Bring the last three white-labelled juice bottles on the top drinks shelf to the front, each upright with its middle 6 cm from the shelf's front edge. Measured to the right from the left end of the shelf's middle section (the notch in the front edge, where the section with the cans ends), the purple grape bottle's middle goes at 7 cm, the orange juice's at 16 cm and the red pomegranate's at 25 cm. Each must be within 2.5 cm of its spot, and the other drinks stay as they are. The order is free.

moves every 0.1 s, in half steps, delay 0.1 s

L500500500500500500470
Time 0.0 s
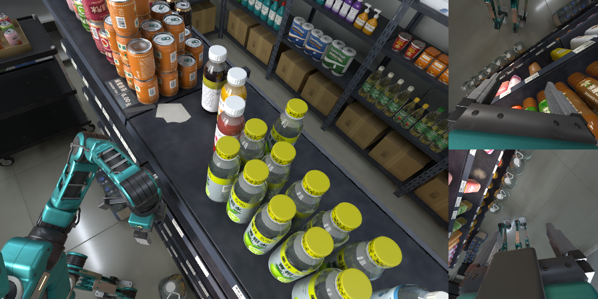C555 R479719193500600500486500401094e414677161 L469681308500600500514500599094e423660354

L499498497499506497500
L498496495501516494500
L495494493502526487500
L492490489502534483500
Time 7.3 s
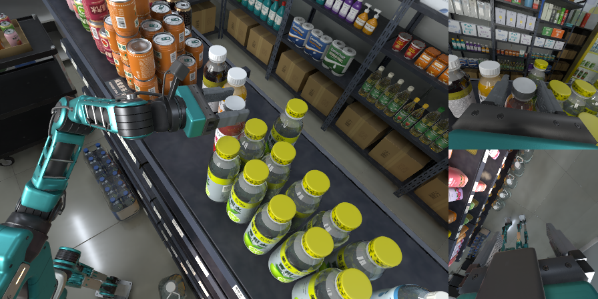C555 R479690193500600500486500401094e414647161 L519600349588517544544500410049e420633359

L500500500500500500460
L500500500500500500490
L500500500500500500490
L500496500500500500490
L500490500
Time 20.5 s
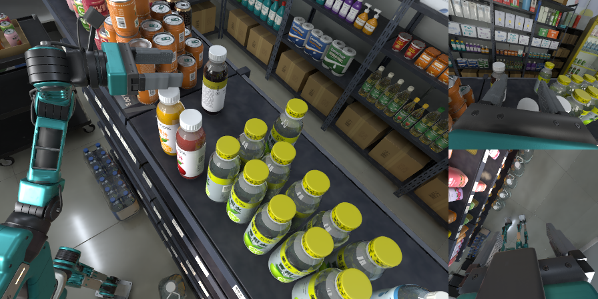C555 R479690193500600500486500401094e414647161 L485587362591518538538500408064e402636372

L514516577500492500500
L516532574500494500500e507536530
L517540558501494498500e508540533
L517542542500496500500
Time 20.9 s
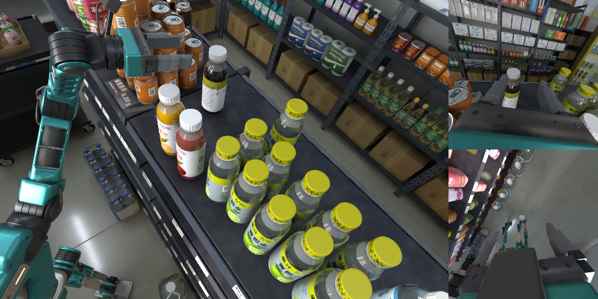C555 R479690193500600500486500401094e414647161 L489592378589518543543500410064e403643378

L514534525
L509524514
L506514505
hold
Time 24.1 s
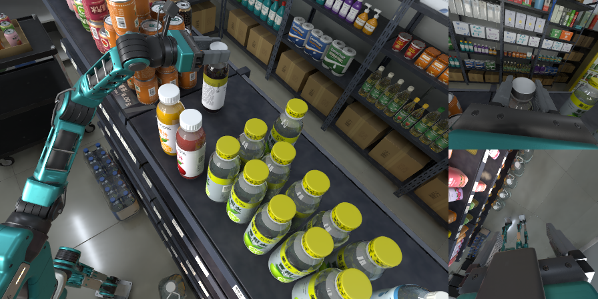C555 R479690193500600500486500401094e414647161 L510597392588518544545500411043e412642374

hold
hold
hold
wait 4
L488496494
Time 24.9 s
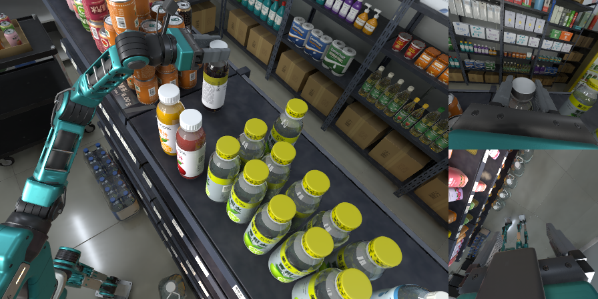C555 R479690193500600500486500401094e414647161 L510597392588518544545500411043e412642374

L475496487
L463498481
L454498476
L444498469e477512518
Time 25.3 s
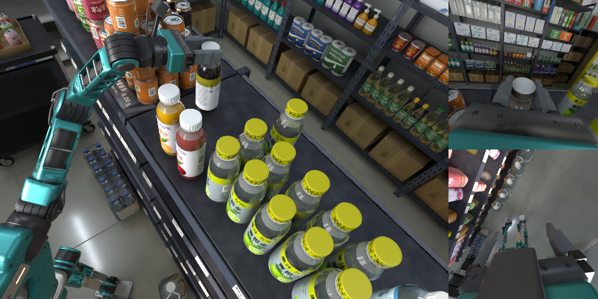C555 R479690193500600500486500401094e414647161 L502597389588517544545500411043e408643377

L437496465e477514518
L432496463
L428498461
L428498461
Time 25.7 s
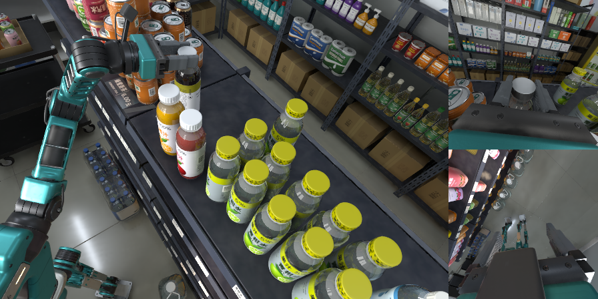C555 R479690193500600500486500401094e414647161 L488597381588517545545500411043e402646381

L432498463
L441498465
L449500472
L464508479
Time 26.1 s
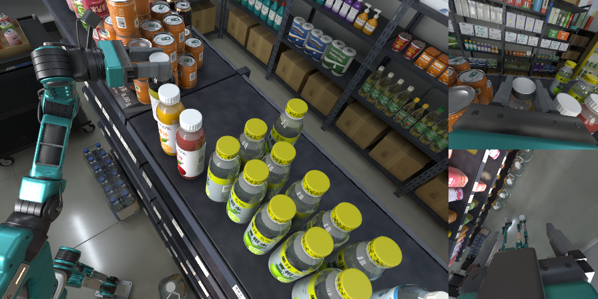C555 R479690193500600500486500401094e414647161 L474597373588517545545500411043e397646382

L477514488
L489514495
L496512498
L499506497
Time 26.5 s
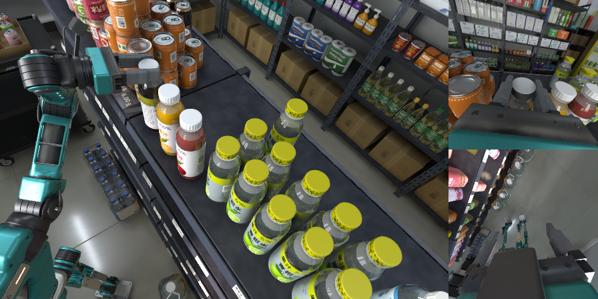C555 R479690193500600500486500401094e414647161 L471600372588517545545500411043e396649384

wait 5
L501500498
hold
hold
L502502501500502500521
hold
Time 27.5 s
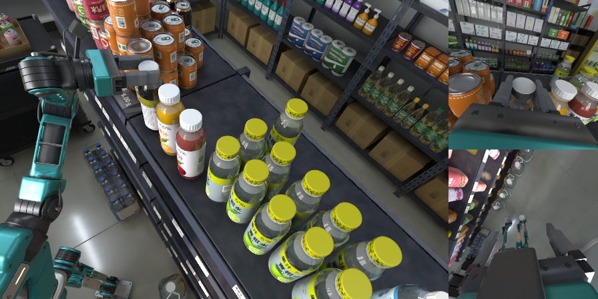C555 R479690193500600500486500401094e414647161 L471601371588517544545500411043e396649384

hold
hold
hold
hold
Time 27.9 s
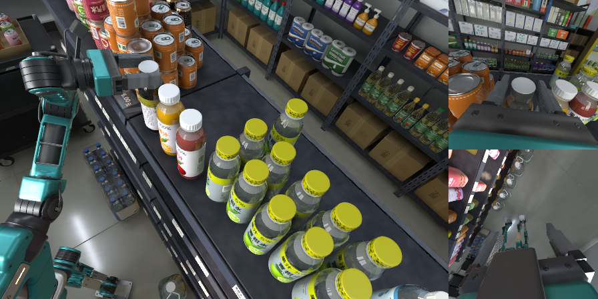C555 R479690193500600500486500401094e414647161 L471601372588517544545500410064e396649384

L496500498
L486500493
L472500485
L454500476
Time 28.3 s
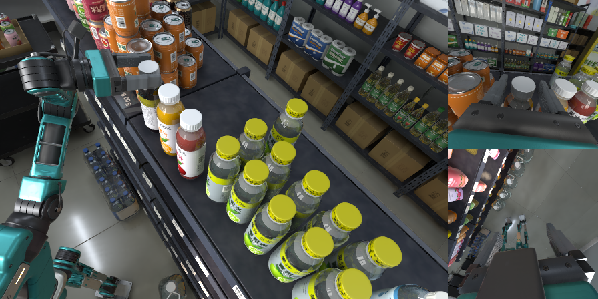C555 R479690193500600500486500401094e414647161 L469601370588517544544500410064e395649384

L442502473502498496500e488500501
L435502469508492488500e488506505
L434502471512488481500
L439500473515488476500
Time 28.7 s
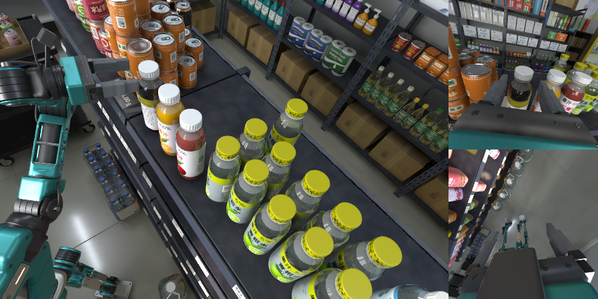C555 R479690193500600500486500401094e414647161 L454601363587507549549501413064e392650385

L447500477515488476500
L455504482511490479500
L462506483510490480500
L465508484509492487500e479502501
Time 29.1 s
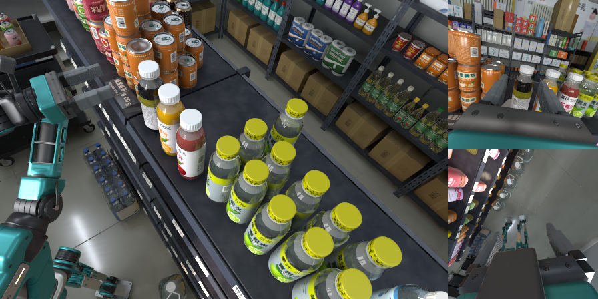C555 R479690193500600500486500401094e414647161 L444602359583489555555500417064e389653387

L469508486505496494500e471498499
L482504491e480498499
L496502498500500500500
hold
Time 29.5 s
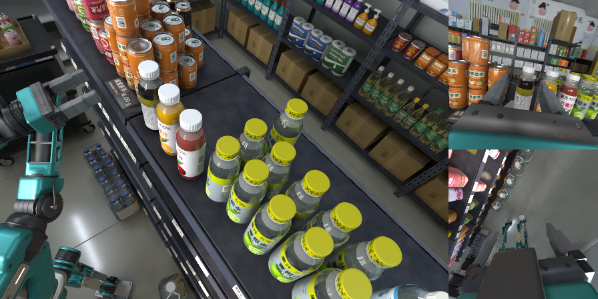C555 R479690193500600500486500401094e414647161 L439603357581483557558500418064e385652387

L502500501
hold
hold
hold
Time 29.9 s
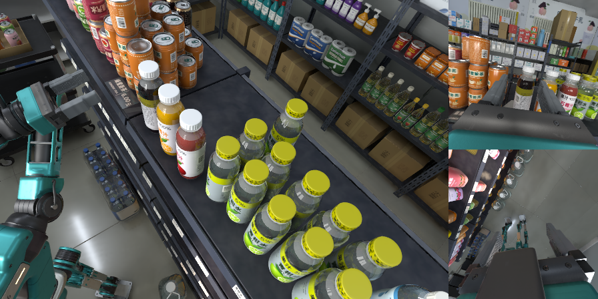C555 R479690193500600500486500401094e414647161 L439603357581483557558500418064e385652387

hold
hold
hold
hold
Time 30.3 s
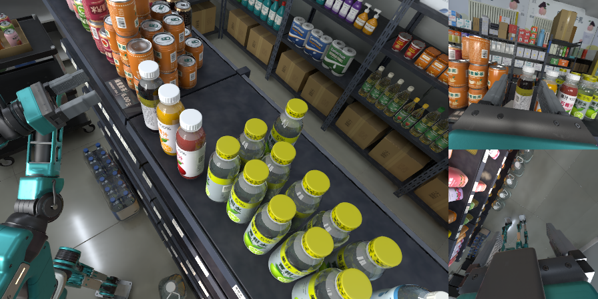C555 R479690193500600500486500401094e414647161 L439603357581483557558500418064e385652387

hold
hold
hold
hold
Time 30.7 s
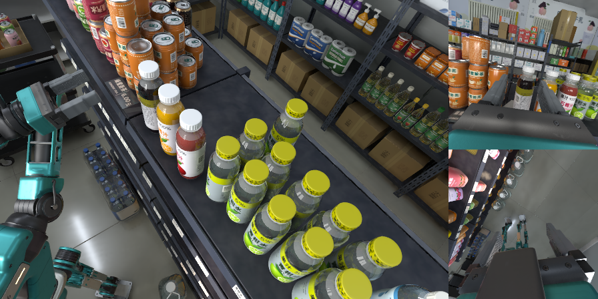C555 R479690193500600500486500401094e414647161 L439603357581483557558500418064e385652387

done
